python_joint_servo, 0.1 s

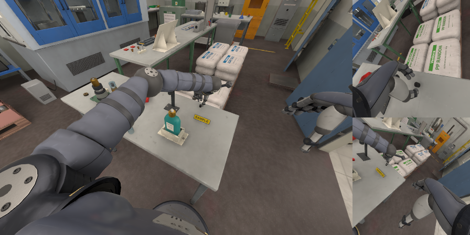R joints 86 56 -48 134 -99 99 -116, 416 -178 1156, 3 9 -100, 98 17 5, 96, tips 15 -12 123, 21 106 124, 4 106 125, -13 107 122, -28 104 102. L joints 92 8 -114 54 67 -69 92, 722 116 901, -1 0 -100, -81 -59 0, 34, tips 14 -22 124, 24 -71 125, 6 -71 125, -10 -40 66, -21 -39 59. Torso joints 687. Camera 123 30 1397, 61 27 -74, 40 -92 0
right.servo_j([1.507, 0.986, -0.835, 2.347, -1.731, 1.729, -2.032])
right.gripper.move(0.096)
right.move_thumb(0.015, -0.012, 0.123)
right.move_index(0.021, 0.106, 0.124)
right.move_middle(0.004, 0.106, 0.125)
right.move_ring(-0.013, 0.107, 0.122)
right.move_little(-0.028, 0.104, 0.102)
left.servo_j([1.598, 0.140, -1.997, 0.936, 1.172, -1.208, 1.614])
left.gripper.move(0.034)
left.move_thumb(0.014, -0.022, 0.124)
left.move_index(0.024, -0.071, 0.125)
left.move_middle(0.006, -0.071, 0.125)
left.move_ring(-0.010, -0.040, 0.066)
left.move_little(-0.021, -0.039, 0.059)
torso.move(0.687)

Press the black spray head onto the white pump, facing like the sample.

right.servo_j([1.490, 0.980, -0.814, 2.345, -1.735, 1.741, -2.037])
left.servo_j([1.623, 0.255, -2.002, 1.079, 1.151, -0.999, 1.372])
left.move_thumb(0.015, -0.022, 0.124)
left.move_index(0.024, -0.072, 0.126)
left.move_ring(-0.010, -0.040, 0.067)
left.move_little(-0.021, -0.040, 0.060)
